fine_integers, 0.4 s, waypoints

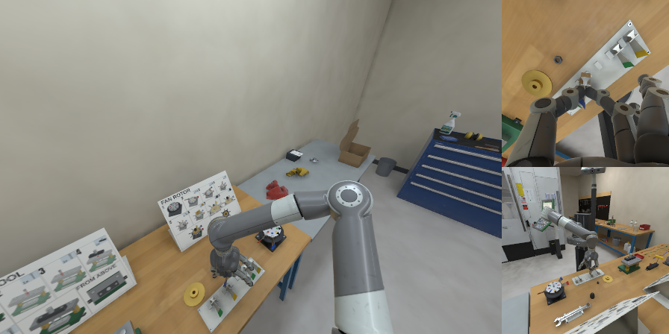R 363 344 112, 0 0 -100, 15 -99 0, 0, tips 0 -12 175, 30 100 175, 0 9 177, -30 99 175. Base. Camera 28 175 878, 82 17 -54, 20 -98 0
36251,34372,11167,-31294,-2420,25,0,0,-1157,17496,3034,9964,17452,0,886,17710,-3034,9867,17466,0,0,0

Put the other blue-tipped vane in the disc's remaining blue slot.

42399,31894,11989,-30771,6298,-113,13,0,339,16769,3034,9746,17561,0,-1433,16500,-3034,9421,17584,4,0,-1
